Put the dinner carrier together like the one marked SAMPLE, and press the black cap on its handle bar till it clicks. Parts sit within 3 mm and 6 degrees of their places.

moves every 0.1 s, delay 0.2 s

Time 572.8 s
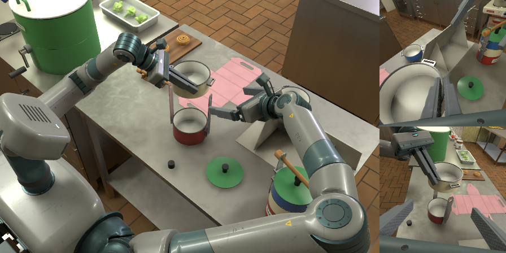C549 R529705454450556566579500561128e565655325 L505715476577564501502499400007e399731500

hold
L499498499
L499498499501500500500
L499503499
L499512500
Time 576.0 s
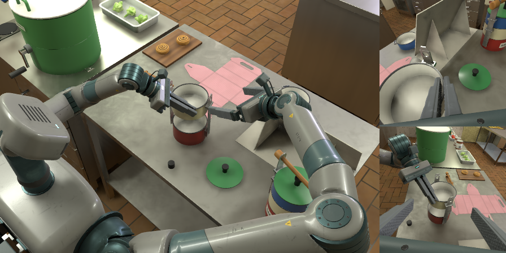C549 R529705454450556566579500561128e565655325 L505746476577564502502501400007e385752492

L498527500
L498520500
L499514499
L499510499
L499505499
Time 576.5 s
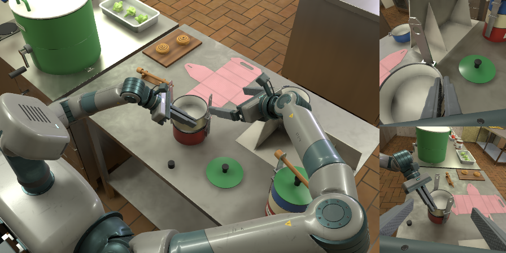C549 R529705454450556566579500561128e565655325 L504759476577564502502501400007e381759488

hold
hold
hold
L499499500500500500523
hold
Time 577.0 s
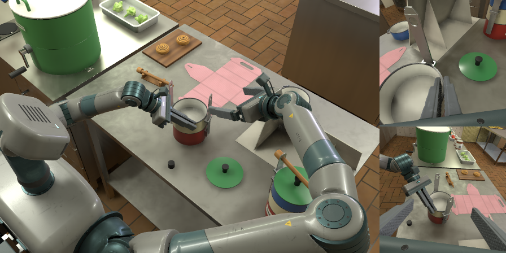C549 R529705454450556566579500561128e565655325 L504762476577564502502501400007e380760488

hold
L499500499
L494495499
L485486499
L475476499
L468469498
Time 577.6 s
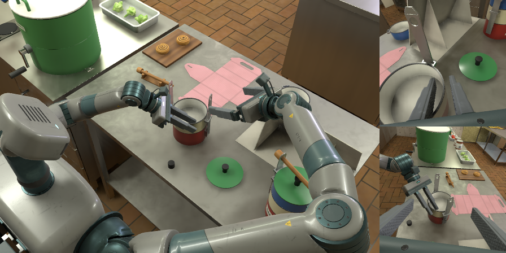C549 R529705454450556566579500561128e565655325 L503761476576564502502501400030e379759489

L469461498
L476453499
L486446499
L495441499
L500438499
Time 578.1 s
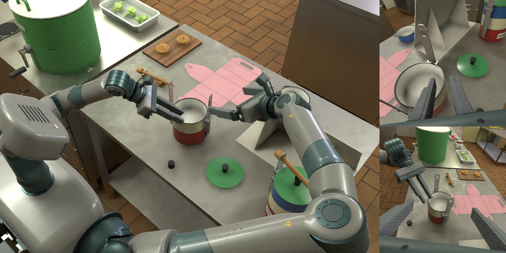C549 R529704454450556566579500561128e565655325 L492744476577564502503501400030e375749495

L501437499
L500436499
L498436499
L497436499
L496437500
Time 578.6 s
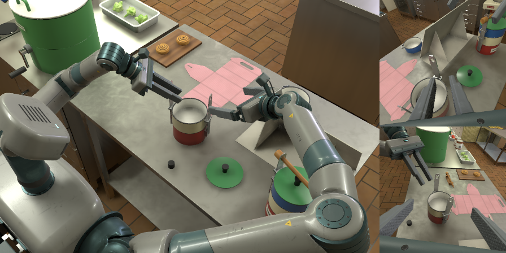C549 R529705454450556566579500561128e565655325 L492717475577564502502500400030e387729503

L497436500
L497436500
L497437499e514447504
Re501502503 L498438498e506443503
L498443498
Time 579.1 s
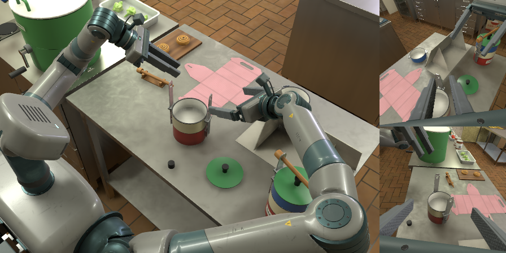C549 R529705454450556566579500561128e565655325 L490688476576564502502500400030e395706506

L498451499
L498465499e500470499
L499481500
hold
hold
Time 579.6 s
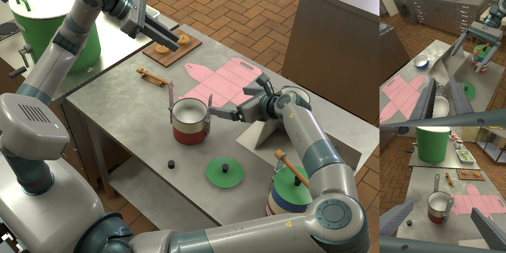C549 R529705454450556566579500561128e565655325 L490667475576565502502500400030e396688506

hold
hold
B500501498
B499503493
B498507485
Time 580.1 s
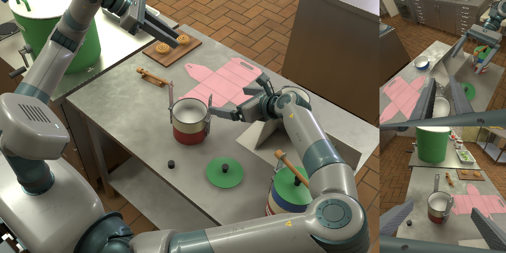C549 R529705454450556566580500561128e565655324 L490666476576564502502501400030e396688507

B496511476
L497499499 B495515468
B495519461
B494522454
B493525447
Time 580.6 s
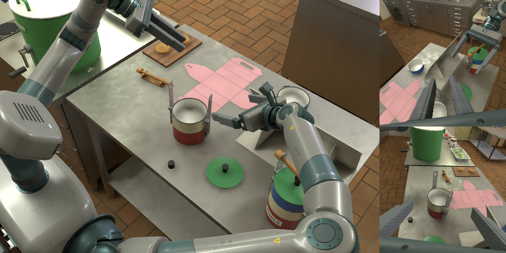C549 R533704444457556571585500552128e555655312 L496666469576564494492501400030e406688510

B492528441
B492531435
B492533431
B491534427
B491536424
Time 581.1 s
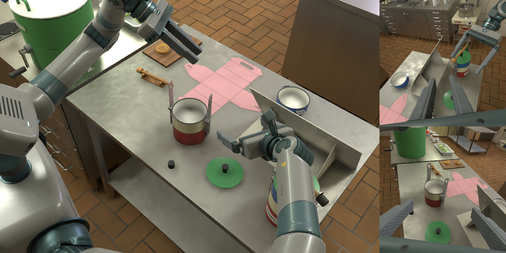C549 R537704420474556579595500531128e528655287 L508666454573564477469501405030e429688514

B491538421
B491538419
B490538419
B490539419
B490538419
